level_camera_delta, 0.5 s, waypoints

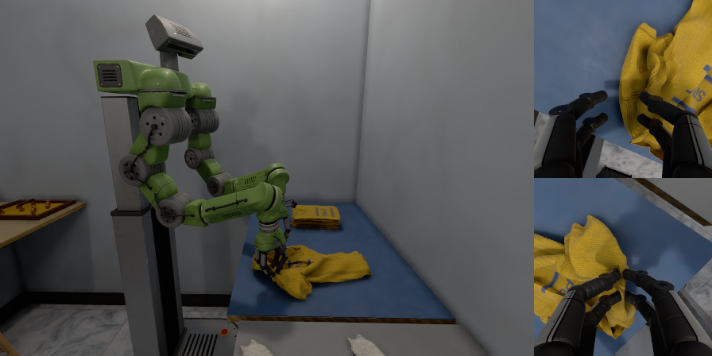R 11 493 771, 6 99 9, -88 9 -47, 0, tips 18 -9 146, 18 6 147, -18 7 147, -18 -9 147. L 36 489 994, 0 100 0, 45 0 -89, 44, tips 19 30 147, 18 -30 147, -18 -30 146, -18 30 146. Base. Camera 563, 0 24 97, 100 1 0

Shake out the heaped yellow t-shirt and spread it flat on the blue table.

R500500500500500500500t501545462i500445439m500444438r500557437 L493549496500495500473t499495500i500506500m500506500r500494500 B500500500
